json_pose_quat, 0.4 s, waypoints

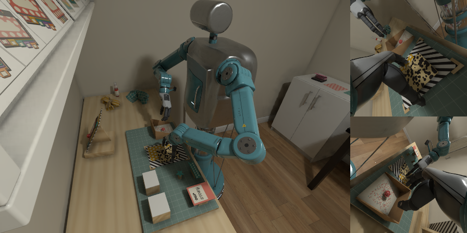R 299 -25 932, 31 2 -95, -5 100 1, 50, tips 15 14 124, 21 79 125, 4 79 125. L 322 198 855, 21 8 -97, -4 100 8, 96, tips 15 16 121, 21 -110 122, 4 -110 123. Base. Camera 491 807 1550, -25 -77 -59, -96 29 3
{"right": {"position": [0.299, -0.025, 0.932], "rotation": [0.159, -0.022, 0.987, 0.007], "gripper": 0.050, "thumb": [0.015, 0.014, 0.124], "index": [0.021, 0.079, 0.125], "middle": [0.004, 0.079, 0.125]}, "left": {"position": [0.322, 0.198, 0.855], "rotation": [0.107, -0.014, 0.993, 0.041], "gripper": 0.096, "thumb": [0.015, 0.016, 0.121], "index": [0.021, -0.110, 0.122], "middle": [0.004, -0.110, 0.123]}, "base": [0.000, 0.000, 0.000]}

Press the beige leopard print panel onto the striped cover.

{"right": {"thumb": [0.015, 0.013, 0.124], "middle": [0.003, 0.079, 0.125]}, "left": {"position": [0.323, 0.227, 0.850], "rotation": [0.160, -0.006, 0.982, 0.104], "index": [0.021, -0.111, 0.122]}}
